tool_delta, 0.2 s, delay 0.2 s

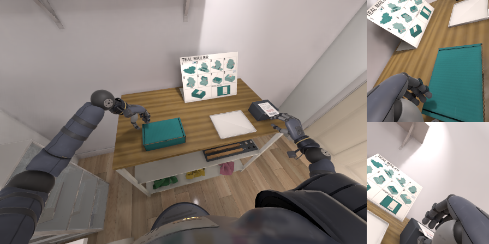R 492 509 429, -21 57 79, -14 -82 56, 21, tips 15 29 124, 21 65 126, 4 65 126, -12 66 121, -27 68 109. L -207 483 390, 2 99 -12, -58 -9 -81, 40, tips 15 -19 124, 21 -75 125, 4 -75 126, -13 -75 122, -28 -77 109. Base. Head -14 50. Camera 1424, 0 77 64, 100 0 0

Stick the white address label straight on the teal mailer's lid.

R439504524500497500501t500500500m500500500r500500500l500500500 L500500500t500500500i500500500r500500500l500500500 B500500500
